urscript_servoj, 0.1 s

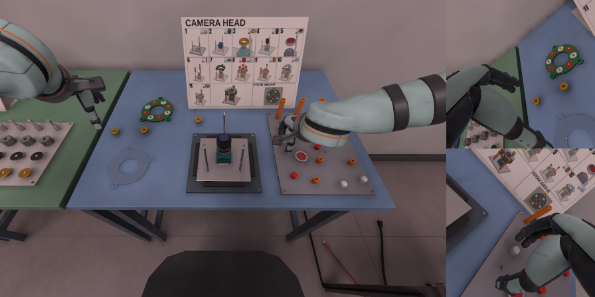R joints 105 67 -110 131 -154 74 -96, 451 -174 90, -1 -1 -100, 100 -4 -1, 53, tips 12 6 104, 20 72 105, 6 72 105. L joints 92 91 -75 133 96 -95 116, 447 286 206, 0 0 -100, -94 -34 0, 81, tips 13 10 103, 18 -89 104, 3 -90 105. Torso joints 251. Base. Head 0 48. Camera 131 1 509, 58 0 -82, 0 -100 0
servoj([1.8361, 1.1729, -1.9114, 2.2840, -2.6846, 1.2878, -1.6835]) # right
rq_move(86) # right
set_thumb([0.012, 0.006, 0.104]) # right
set_index([0.020, 0.072, 0.105]) # right
set_middle([0.006, 0.072, 0.105]) # right
servoj([1.6095, 1.5923, -1.3102, 2.3140, 1.6842, -1.6643, 2.0159]) # left
rq_move(0) # left
set_thumb([0.013, 0.010, 0.103]) # left
set_index([0.018, -0.089, 0.104]) # left
set_middle([0.003, -0.090, 0.105]) # left
set_torso([0.251])
set_base([0.000, 0.000, 0.0000])
set_head([-0.0013, 0.8386])

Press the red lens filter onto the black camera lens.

servoj([1.7440, 1.3061, -1.9573, 2.2637, -2.7332, 1.0480, -1.7947]) # right
rq_move(88) # right
set_thumb([0.012, 0.007, 0.104]) # right
servoj([1.6095, 1.5917, -1.3106, 2.3133, 1.6841, -1.6654, 2.0162]) # left
set_head([-0.0019, 0.8373])
